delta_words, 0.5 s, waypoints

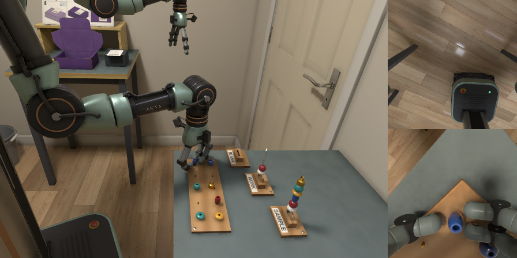R 22 491 595, 0 100 0, 63 0 78, 19, tips 0 -19 129, 12 18 130, -12 18 130. L -53 295 1185, 0 100 0, 46 0 -89, 126, tips 0 75 145, 12 -74 147, -12 -74 147. Base. Camera 502, 2 52 85, 100 -4 0

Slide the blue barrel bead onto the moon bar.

R right 0 tipaway 0 close 11t500506500i500494500m500495500 L right 0 tipaway 0 B500500500
